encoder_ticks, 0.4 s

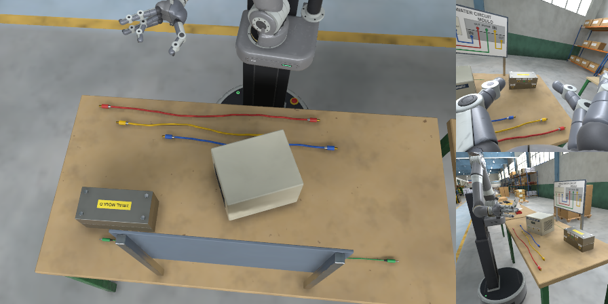R joints 107 14 3 143 52 105 -108, 252 -364 1230, 98 -20 -7, -19 -97 12, 95, tips 0 -66 176, 30 125 157, 0 52 178, -30 125 157. Torso joints 848. Base. Camera 1115 97 2408, -39 -11 -91, -19 98 -3
3262,2212,2076,3679,2643,3244,819,95,0,-66,176,30,125,157,0,52,178,-30,125,157,848,0,0,2048

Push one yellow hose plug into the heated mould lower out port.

3262,2212,2076,3679,2644,3244,819,61,0,-51,176,30,125,157,0,31,160,-30,125,157,848,0,0,2048
